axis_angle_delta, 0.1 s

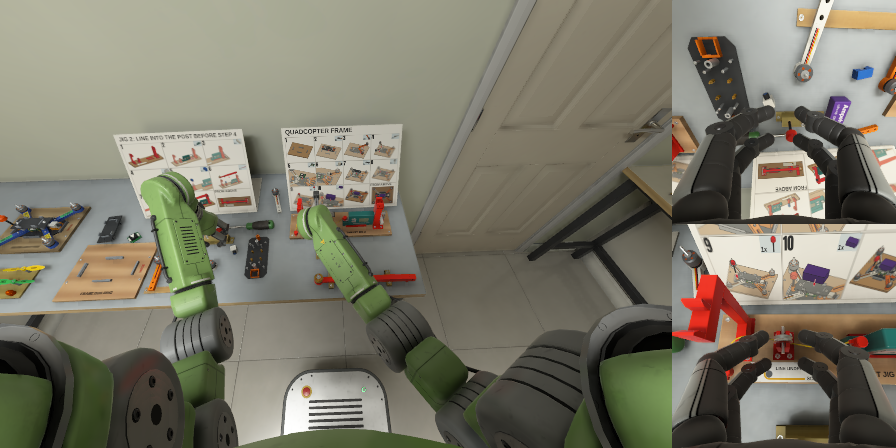R 621 45 59, 62 3 -79, 4 -100 0, 32, tips 19 -24 147, 18 24 147, -18 24 147, -18 -23 146. L 519 360 115, 18 7 -98, -2 100 6, 21, tips 18 19 147, 18 -18 147, -18 -19 146, -18 19 147. Base. Head -2 54. Camera 107 -1 740, 59 -2 -81, -3 -100 0

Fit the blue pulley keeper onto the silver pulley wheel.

right position: -1.2 -0.2 1.3; gripper: 3.2; thumb: 0.0 0.0 0.0; index: 0.0 0.0 0.0; middle: 0.0 0.0 0.0; ring: 0.0 0.0 0.0
left position: -0.6 1.6 -0.5; rotation: -0.27 0.56 0.78 1.9; gripper: 3.2; thumb: 0.0 0.7 0.0; index: 0.0 -0.7 0.0; middle: 0.0 -0.6 0.0; ring: 0.0 0.6 0.0
base: 0.0 0.0 0.0
